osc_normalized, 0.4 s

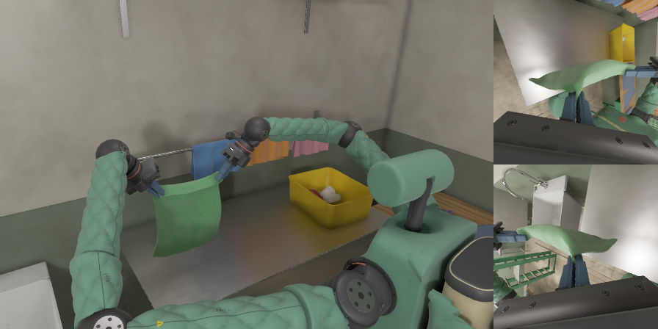R 658 211 400, 20 61 -77, 30 -78 -55, 3. L 683 425 400, 5 -63 -77, -48 -69 54, 4. Base. Camera -270 881 948, 70 -59 -40, -64 -77 3

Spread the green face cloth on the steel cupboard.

[0.000, -0.004, -0.003, 0.010, 0.009, -0.005, 1.00, 0.003, 0.000, -0.002, -0.005, -0.002, -0.001, 1.00, 0.000, 0.000, 0.000]
